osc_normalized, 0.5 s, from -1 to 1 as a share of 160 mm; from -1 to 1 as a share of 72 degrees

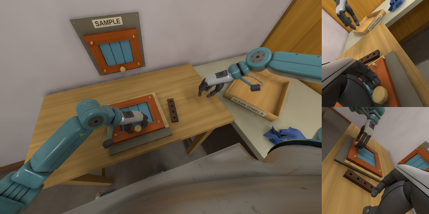R 391 -338 987, 6 13 -99, 41 90 14, 13, tips 15 27 125, 15 67 126, 6 43 74. L 360 3 923, -1 0 -100, -26 97 0, 43, tips 16 -18 125, 23 -75 125, 6 -75 125. Base. Camera 120 -24 1403, 54 -19 -82, -33 -94 0

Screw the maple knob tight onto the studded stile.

[0.000, 0.000, 0.000, 0.000, 0.000, 0.000, 0.73, 0.000, 0.000, 0.000, 0.000, 0.000, 0.000, 0.000, 0.000, 0.000, 0.008, 0.001, 0.004, -0.002, 0.000, -0.004, 0.55, 0.000, -0.117, -0.018, 0.001, 0.065, -0.006, -0.001, 0.063, -0.005, 0.000, 0.000, 0.000]
